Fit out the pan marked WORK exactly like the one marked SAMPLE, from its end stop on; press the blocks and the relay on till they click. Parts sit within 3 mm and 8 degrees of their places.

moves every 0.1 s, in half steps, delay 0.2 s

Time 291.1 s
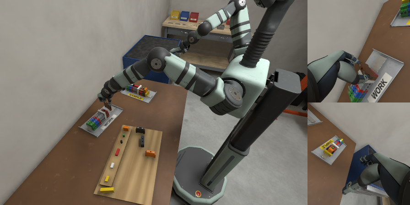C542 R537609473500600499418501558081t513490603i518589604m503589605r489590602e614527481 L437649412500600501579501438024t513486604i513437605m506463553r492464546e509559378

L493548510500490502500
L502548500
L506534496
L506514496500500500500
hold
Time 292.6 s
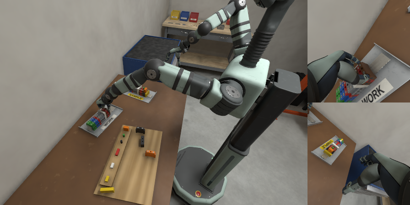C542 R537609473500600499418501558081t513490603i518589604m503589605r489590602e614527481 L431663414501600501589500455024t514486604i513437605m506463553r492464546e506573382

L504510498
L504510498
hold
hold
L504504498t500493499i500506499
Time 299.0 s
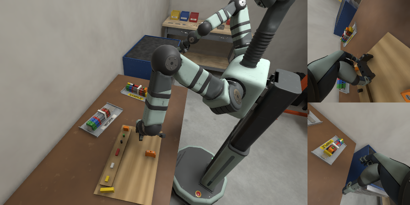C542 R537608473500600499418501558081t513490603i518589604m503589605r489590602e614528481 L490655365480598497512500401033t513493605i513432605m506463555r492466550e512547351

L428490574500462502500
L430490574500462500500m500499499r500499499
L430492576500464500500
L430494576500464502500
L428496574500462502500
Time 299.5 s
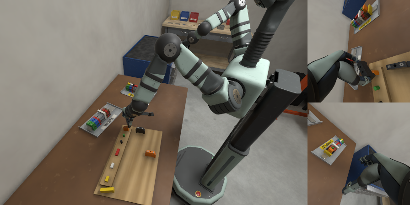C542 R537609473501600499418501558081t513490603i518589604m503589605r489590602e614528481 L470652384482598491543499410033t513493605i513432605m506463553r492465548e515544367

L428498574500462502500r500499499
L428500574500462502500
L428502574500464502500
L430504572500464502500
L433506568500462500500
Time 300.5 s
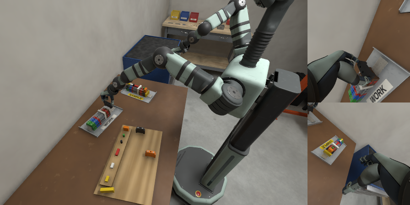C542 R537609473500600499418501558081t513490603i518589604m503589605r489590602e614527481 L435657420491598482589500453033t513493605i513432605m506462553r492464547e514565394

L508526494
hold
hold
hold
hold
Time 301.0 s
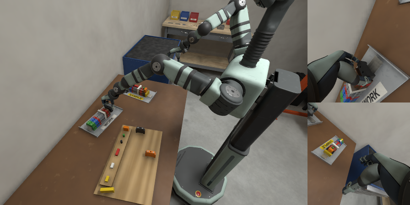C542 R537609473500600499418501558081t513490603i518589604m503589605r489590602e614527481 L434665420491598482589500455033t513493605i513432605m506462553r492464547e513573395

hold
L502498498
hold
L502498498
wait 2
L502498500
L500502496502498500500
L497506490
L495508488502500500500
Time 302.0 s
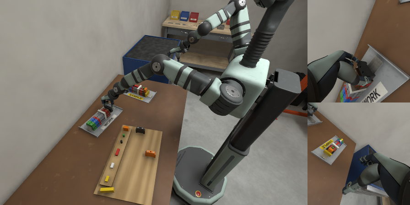C542 R537609473500600499418501558081t513490603i518589604m503589605r489590602e614527481 L434665420491598482589500455033t513493605i513432605m506462553r492464547e513574395

L497510490
L500510494
L502510498
L502508498
L504510498
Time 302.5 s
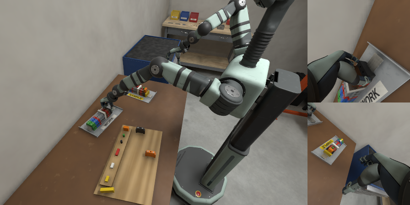C542 R537609473500600499418501558081t513490603i518589604m503589605r489590602e614527481 L433668418491598483589500455033t513493605i513432605m506462553r492464547e511576394

L504512498
hold
hold
L502504496t501486499i501513498
L502500496t500495500i500504500
L502500496t500501500i500499500
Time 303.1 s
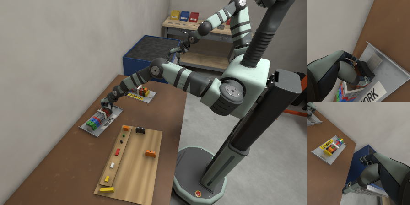C542 R538609473500600499418501558081t513490603i518589604m503589605r489590602e614528481 L433668418491598483590501455033t513494605i513433605m506462553r492464547e511577394

hold
Li500499500
L504498498t500501500i500499500
Lt500503500i500497500
Lt500506500i500492500m500501503r500501502
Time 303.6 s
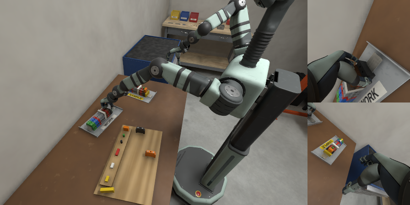C542 R537609473500600499418501558081t513490603i518589604m503589605r489590602e614528481 L433669418491598483590500455036t513496605i513431605m506462553r492464547e511577393

Lt500504500i500492500m500500505r500501504
Lt500501500i500495500m500500505r500501504
Li500499500m500500505r500501505
Lm500501504r500501505
Lm500500503
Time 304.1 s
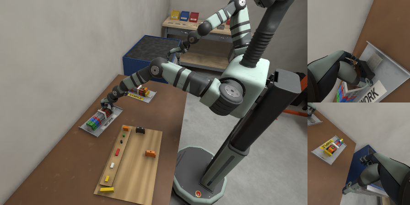C542 R537609473500600499418501558081t513490603i518589604m503589605r489590602e614527481 L433669417491598483590500455045t513500605i513422605m506463558r492465550e511577394

hold
hold
L504474500
L504450498
L507430480502496500500
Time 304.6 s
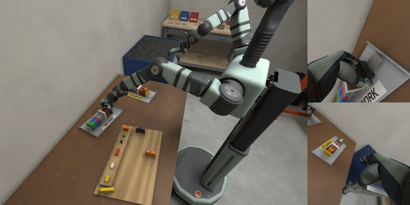C542 R537609473500600499418501558081t513490603i518589604m503589605r489590602e614527481 L433668418491598483590500455044t513499605i513422605m506463562r492466555e511577394

L514426453502494500500
L518446421502490500500
L523476399502488500500
L524492391502486498500
L524494389502484498500
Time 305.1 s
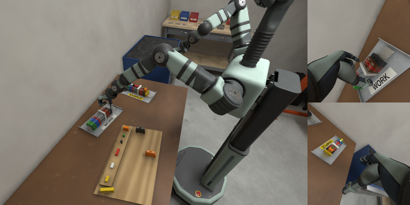C542 R538609473500600499418501558081t513490603i518589604m503589605r489590602e614527481 L436653405492598484592501461044t513499605i513422605m506463562r492466555e514560389

L526494388502486498500
L526494390502486498500e496478456
L526496390502486500500
L526500390502486500500
L526504390502486498500
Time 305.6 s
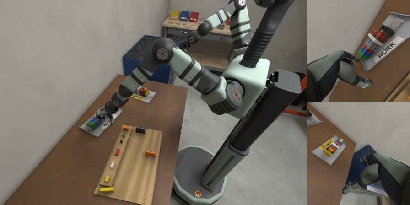C542 R537608473500600499418501558081t513490603i518589604m503589605r489590602e614527481 L442652376495599485596501473044t513499605i513422605m506463562r492466555e513551376

L526504390502486498500
L526506390502486500500
L526510390502486500500
L526512392502486500500
L528514392502486500500
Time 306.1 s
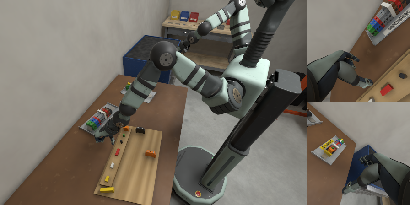C542 R537609473500600499418501558081t513490603i518589604m503589605r489590602e614527481 L449654346498599487599501486044t513499605i513422605m506463562r492466555e512548360

L526516392502486500500
L526516392502486500500
L526516392500486500500
L527516398500486500500
L522512419502490500500
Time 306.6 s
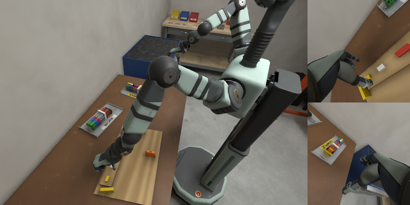C542 R537609473500600499418501558081t513490603i518589604m503589605r489590602e614528481 L456658316500599489600500499044t513499605i513422605m506463562r492466555e511551342

L515508443502494500500
L508502470500496500500
hold
hold
hold
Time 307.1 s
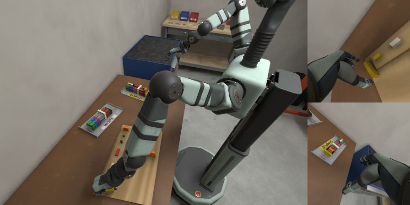C542 R537608473500600499418501558081t513490603i518589604m503589605r489590602e614528481 L459661300501599490600500506044t513499605i513422605m506463562r492466555e512556331

L502512504500498500500
L502528508
L502532506
L502528504
L504516502
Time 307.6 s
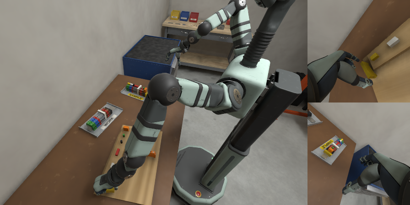C542 R537609473500600499418501558081t513490603i518589604m503589605r489590602e614528481 L459665301501599490600500507044t513499605i513422605m506463562r492466555e511558331

hold
hold
hold
Lt500499500i500502500
Lt500496500i500505500
Li500505500
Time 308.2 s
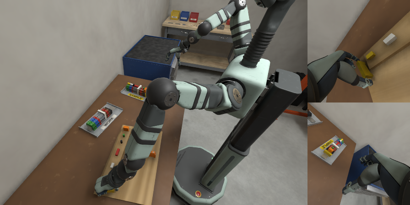C542 R537609473500600499418501558081t513490603i518589604m503589605r489590602e614528481 L459669301501599490600500507044t513499605i513422605m506463562r492466555e510561330

Lt500496500i500505500
Lt500497500i500505500
Lt500497500i500505500
Lt500497500i500505500
hold
Lt500491500i500510500m500500498r500500498
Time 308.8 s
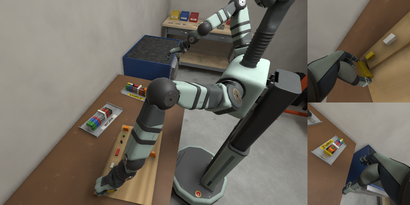C542 R537609473500600499418501558081t513490603i518589604m503589605r489590602e614528481 L459669301501599490600500507035t513494605i513431605m506463562r492466555e510561330

Lt500484499i501516498m500500497
L502494502t501482499i502516498r500500497
L502476504t501481498i502517497m500500497
L501458512t501481498r500500498
L494452542500504500500i501517497m500500497r500500498
L490454573500508500500i501518497r500500498
L485464593500512500500
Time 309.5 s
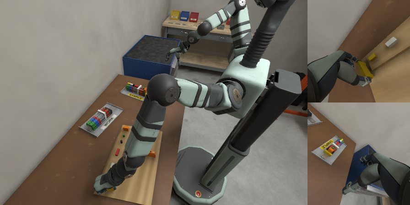C542 R537609473500600499418501558081t513490603i518589604m503589605r489590602e614528481 L459664303501599490600500507033t513493605i513432605m506463558r492466552e511558332

L483472601500514500500m500500498r500500498
L483476603500512500500
L483476603500512500500
L483478603500514500500m500499498r500499499
L483478603500514500500
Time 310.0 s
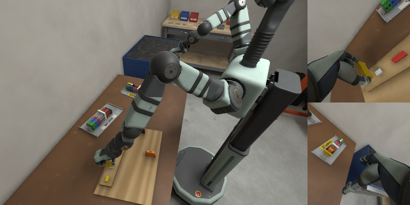C542 R537609473500600499418501558081t513490603i518589604m503589605r489590602e614528481 L454655326500599490600500497033t513493605i513432605m506463554r492466549e512549347

L483480603500512500500
L483482603502512500500
L483486605502514502500r500499499
L483488605500514502500
L483490605500512500500
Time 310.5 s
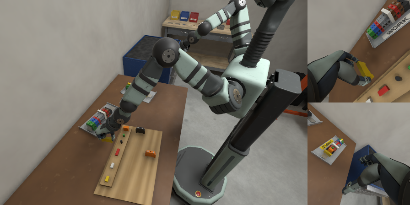C542 R537609473500600499418501558081t513490603i518589604m503589605r489590602e614527481 L450651352499599490599500486033t513493605i513432605m506462553r492465548e514545362

L483492605500512500500
L483496603500514500500
L483498605500514500500
L483500605500514502500
L483502605502514502500
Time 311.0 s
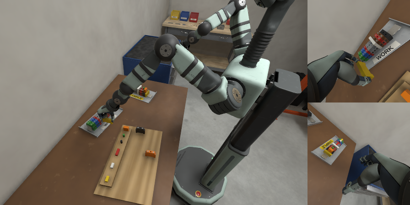C542 R537609473500600499418501558081t513490603i518589604m503589605r489590602e614527481 L444648380498599490597500474033t513493605i513432605m506462553r492464547e515548377

L483502603502514500500
L483504603500512500500
L485510599500514502500
L487522589500514502500
L493542556500508500500
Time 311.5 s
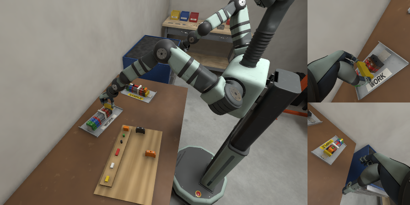C542 R537609473500600499418501558081t513490603i518589604m503589605r489590602e614527481 L438650411496599491592500461033t513493605i513432605m506462553r492464547e515556388

L499560522
L502558498
L503548490
L504526494
hold
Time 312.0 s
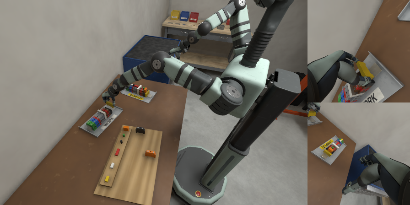C542 R537609473500600499418501558081t513490603i518589604m503589605r489590602e614527481 L436662424496599491589500455033t513493605i513432605m506462553r492464547e512571394

hold
hold
L500500492498500498500
L495504484496498498500
L495508486498498498500
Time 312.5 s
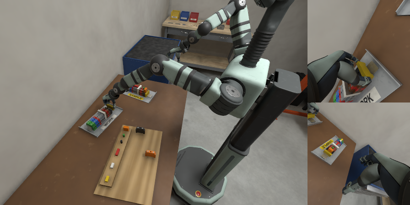C542 R537609473500600499418501558081t513490603i518589604m503589605r489590602e614527481 L436665423495599491589500455033t513493605i513432605m506462553r492464547e512573393

L498510492
L502510496
L504510498
L504510498
L504510498
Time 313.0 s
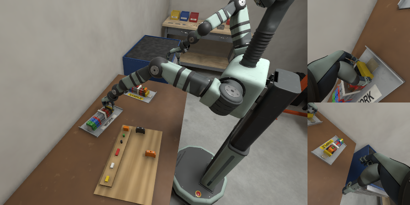C542 R537609473500600499418501558081t513490603i518589604m503589605r489590602e614527481 L435668421497599490590498456033t513493605i513432605m506462553r492464547e511576393

hold
hold
hold
L504502496t500491499i501509499
L504498496t500499500i500500501
Lt500501500i500499500
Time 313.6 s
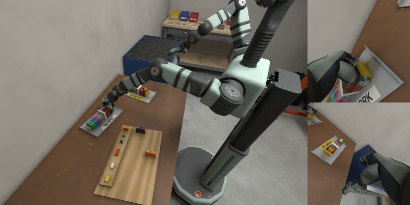C542 R538609473500600499418501558081t513490603i518589604m503589605r489590602e614527481 L435669421496599490590499456033t513493605i512432605m506462553r492464547e510577393

L504498498
Lt500501500
Lt500501500i500500499
Lt500505500i500496500
Lt500506500i500492500m500501504r500501504
Lt500504500m500500505
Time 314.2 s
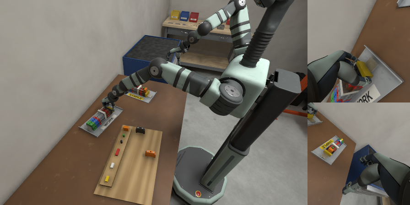C542 R537609473500600499418501558081t513490603i518589604m503589605r489590602e614527481 L435669421497599489590498456037t513495605i512428605m506462553r492464547e510577393

L502494500t500501500i500497500m500500505r500501505
L502476500m500500505r500501505
L504458494i500501500m500501504
L509444472500498500500m500501504
L513442445502496500500
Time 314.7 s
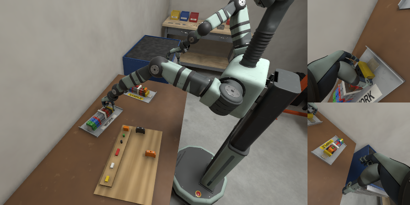C542 R537609473500600499418501558081t513490603i518589604m503589605r489590602e614527481 L435666421497599490590498456044t513499605i512421605m506463559r492466554e511575392

L518458419502494500500r500500501
L521480401502492498500
L521492395504492498500
L521494397504492500500
L523496397502492500500
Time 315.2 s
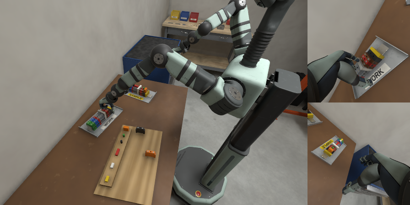C542 R538609473500600499418501558081t513490603i518589604m503589605r489590602e614527481 L438656405498600491592498460044t513499605i512422605m506464562r492466555e512559385

L523496397502492498500
L523496397502492498500
L523498397502492500500
L523502397504492500500
L523504397504492500500
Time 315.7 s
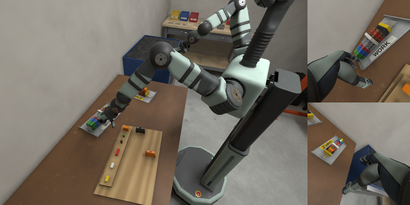C542 R537609473500600499418501558081t513490603i518589604m503589605r489590602e614527481 L444655377499600493594499467044t513499605i512422605m506464562r492466556e511552370

L523504397502492500500
L523506397502492500500
L525510397502492500500
L525512399502492500500
L523512399502492500500
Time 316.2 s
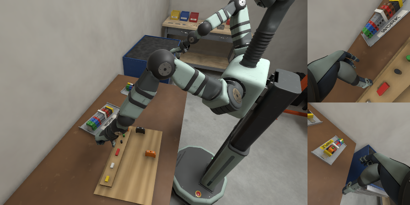C542 R537609473500600499418501558081t513490603i518589604m503589605r489590602e614527481 L450657346499600496597500475044t513499605i512422605m506464562r492466556e510551352

L523512399504492500500
L523512401504492500500
L521514405502492500500
L518510425502494500500
L513506447
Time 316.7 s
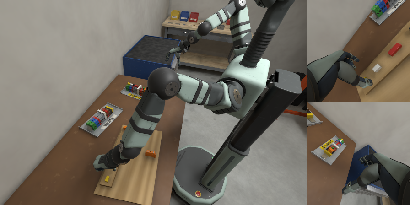C542 R537609473500600499418501558081t513490603i518589604m503589605r489590602e614528481 L455661318500600499598500482044t513499605i512422605m506464562r492466556e511556334

L509502474500498500500
hold
hold
hold
Lt500499500i500502500
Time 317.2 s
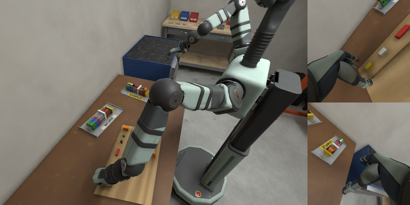C542 R537609473500600499418501558081t513490603i518589604m503589605r489590602e614528481 L457663309500600500599500485044t513499605i512422605m506464562r492466556e512560327

Lt500496500i500506500
Lt500492500i500509500
Lt500490500i500510500
Lt500490500i500511500
Lt500491500i500511500
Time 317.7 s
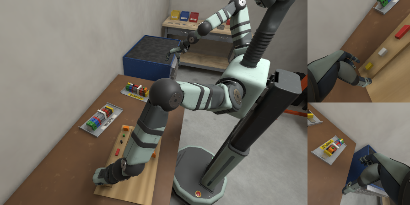C542 R537609473500600499418501558081t513490603i518589604m503589605r489590602e614528481 L457663309500600500599500485035t513494605i512430605m506464562r492466556e512560327

Lt500491500i500505500
Lt500491500i500505500
Lt500500499
Lt500495498i501510498m500500498r500500499
Lt500498500i500502500m499500500r499500500
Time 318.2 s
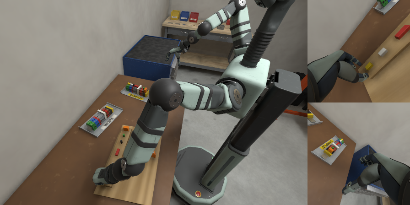C542 R537609473500600499418501558081t513490603i518589604m503589605r489590602e614528481 L457663309500600500599500485015t513480605i512441605m506464562r492466556e512560327

Lt500498500i500502500
Lt501493499i501506499m500500499r500500498
Lt500499500i500499500m500500501r501500500
Lm500500501
Li499495501r500500501
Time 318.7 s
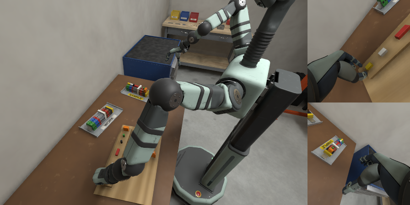C542 R537609473500600499418501558081t513490603i518589604m503589605r489590602e614528481 L457663309500600500599500485007t513475603i513449604m505464561r491466554e512560327

hold
hold
L502498502
L499506512
L495514520500502502500
L497522516
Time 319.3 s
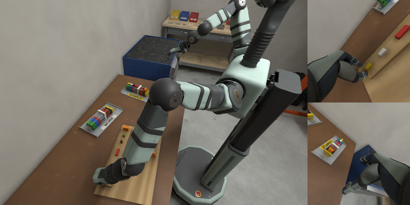C542 R537609473500600499418501558081t513490603i518589604m503589605r489590602e614528481 L457663309500600500599500485011t513477604i513444605m505464563r492466555e512560327

L500524508
L502514502
hold
hold
hold
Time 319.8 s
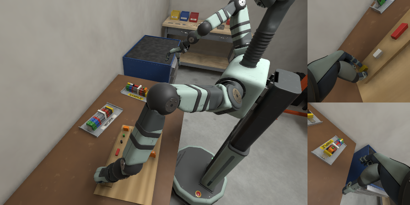C542 R537609473500600499418501558081t513490603i518589604m503589605r489590602e614528481 L456668312500600500599500484011t513477604i513444605m505464563r492466555e511563327

Lt500499500i500502500
Lt499496500i500505500
hold
Lt500496500i501505500
L504498500t500497500i500505500
Lt500497500i500505500
Lt500499500i500502499
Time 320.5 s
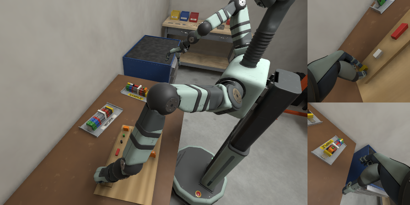C542 R537609473500600499418501558081t513490603i518589604m503589605r489590602e614528481 L456668312500600500599500484005t512473604i513449605m505464563r492466555e511563327

Lt501495498i501506497m500500498r500500499
L502494500t501490497i502510496m500500497r500500497
L502476502t501488496i502511496
L498454508m500500497
L488442533500504500500i502511496m500500497r500500498
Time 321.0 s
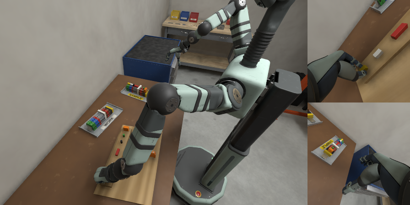C542 R537609473500600499418501558081t513490603i518589604m503589605r489590602e614528481 L456668312500600500599500484002t513472604i513452605m505463561r492466554e511563327

L473442559500508500500r500500498
L460454580500510502500m500500497r500500498
L455470590500510502500
L451478595500510502500t502489497m500500497r500500498
L451480595500512502500
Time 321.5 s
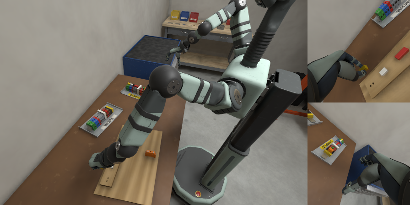C542 R537608473500600499418501558081t513490603i518589604m503589605r489590602e614528481 L452656321499600500598501480001t512472604i514452605m505463558r492466551e511554336

L453482597500512502500
L451486597500512502500m500499498r500499499
L451492597502512502500
L451496597502510504500
L451500597500510504500t503488496i501511496r500499499
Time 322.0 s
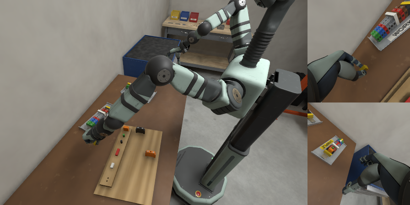C542 R537609473500600499418501558081t513490603i518589604m503589605r489590602e614527481 L438651346498600500595502470001t512472604i514452605m505463554r492466549e508554349

L453502597500512502500
L453504597502512502500
L457508590502510504500
L469518564500508502500
L484526537500506502500
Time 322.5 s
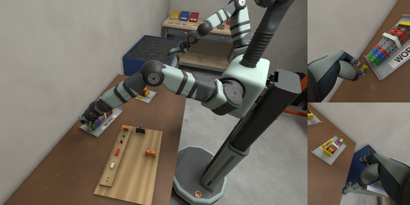C542 R537609473500600499418501558081t513490603i518589604m503589605r489590602e614527481 L422651375496600502591504459002t513471604i514452605m505462553r492464547e504565360

L497518514
L502504504
hold
hold
hold
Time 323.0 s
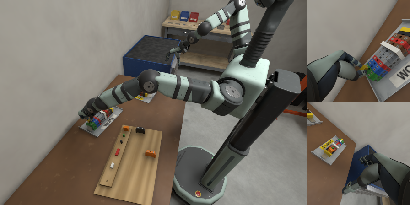C542 R537609473500600499418501558081t513490603i518589604m503589605r489590602e614527481 L417656385495600503589505455002t513471604i514452605m505462553r492464547e502575364

L500500500
L498504500
L500506500
L504504500
L504502500
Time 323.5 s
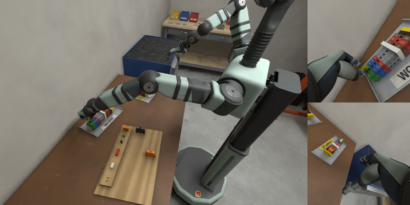C542 R537609473500600499418501558081t513490603i518589604m503589605r489590602e614527481 L416657385495600503589505455002t513471604i514452605m505462553r492464547e501576364

L504502502t501489497r500499499
L504502502
L504502500498498500500
L504504500
L504506502498498500500
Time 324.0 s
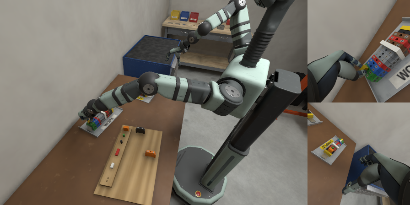C542 R537609473500600499418501558081t513490603i518589604m503589605r489590602e614527481 L416658385495600503589505455002t513472604i514452605m505462553r492464547e501577364

L504506502498500500500
L504504502498500500500
hold
hold
hold
